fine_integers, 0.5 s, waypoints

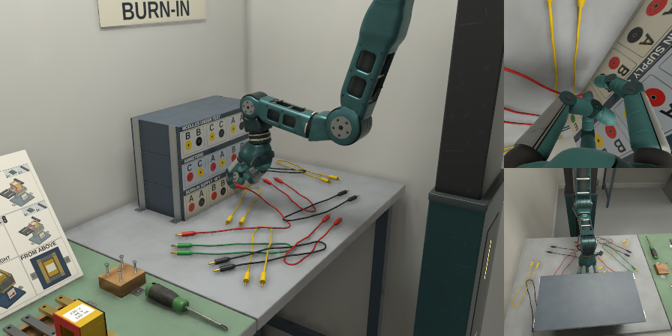R 484 11 916, 50 0 -86, 86 -1 50, 30, tips 0 29 107, 17 10 152, -17 10 152. Base. Camera -316 1080 1441, 54 -77 -34, -82 -58 -1
48449,1060,91626,19375,19149,5246,2957,0,2949,10695,1748,1009,15240,-1697,980,15238,0,0,0

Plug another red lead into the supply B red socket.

49898,-16597,90336,22164,15085,4081,2953,0,2952,10611,1724,1026,15244,-1680,986,15242,-3,0,-4
